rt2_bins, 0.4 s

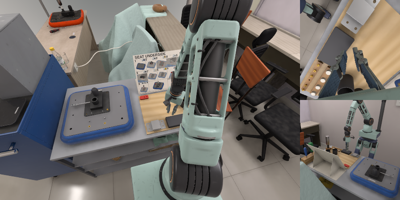R 401 -119 94, 1 0 -100, 64 77 1, 21. Base. Camera -6 117 772, 61 -14 -78, -23 -97 0

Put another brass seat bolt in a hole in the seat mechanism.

0 106 55 120 129 129 96 217 128 128 128
